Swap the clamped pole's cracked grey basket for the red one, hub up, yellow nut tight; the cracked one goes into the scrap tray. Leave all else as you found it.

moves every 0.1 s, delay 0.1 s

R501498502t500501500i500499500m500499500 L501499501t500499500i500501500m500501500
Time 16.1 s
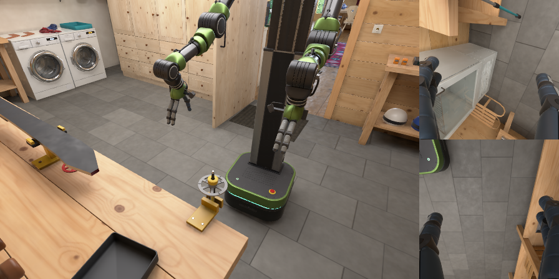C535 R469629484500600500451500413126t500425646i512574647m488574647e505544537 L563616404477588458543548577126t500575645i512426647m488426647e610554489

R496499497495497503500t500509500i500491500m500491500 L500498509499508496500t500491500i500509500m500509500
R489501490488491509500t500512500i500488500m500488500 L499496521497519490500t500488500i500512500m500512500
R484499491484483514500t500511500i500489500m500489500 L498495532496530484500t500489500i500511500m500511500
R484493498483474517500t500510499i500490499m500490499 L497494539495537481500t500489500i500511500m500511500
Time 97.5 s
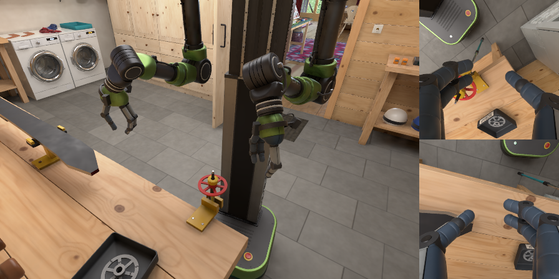C535 R426607419500600500597500474040t500471646i512528647m488528646e488577484 L537604365500600500525500403044t500531645i512470647m488470647e592577438

done
